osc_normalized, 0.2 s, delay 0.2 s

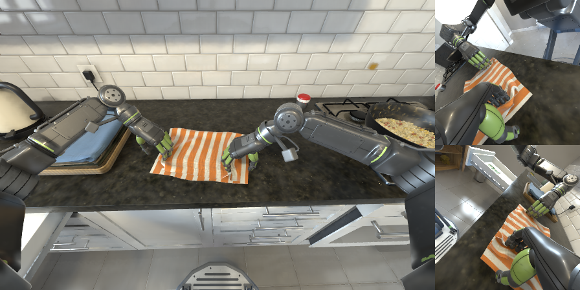R 415 -74 933, 2 0 -100, 1 100 0, 56, tips 15 11 124, 21 82 125, 4 82 125, -13 82 122, -28 85 110. L 477 222 931, 0 1 -100, 32 95 1, 56, tips 15 -11 124, 21 -82 125, 4 -82 125, -12 -82 122, -27 -84 110. Base. Head 0 45. Camera 105 1 1354, 71 0 -71, 0 -100 0

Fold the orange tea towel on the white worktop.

[-0.028, -0.090, -0.006, -0.007, 0.002, -0.015, -0.15, 0.000, 0.000, 0.000, 0.000, 0.000, 0.000, 0.000, 0.000, 0.000, 0.000, 0.000, 0.000, 0.000, 0.000, 0.000, -0.018, 0.079, 0.001, 0.000, 0.000, 0.000, -0.16, 0.000, 0.000, 0.000, 0.000, 0.000, 0.000, 0.000, 0.000, 0.000, 0.000, 0.000, 0.000, 0.000, 0.000, 0.000, 0.000, 0.000, 0.000, 0.000, 0.000]
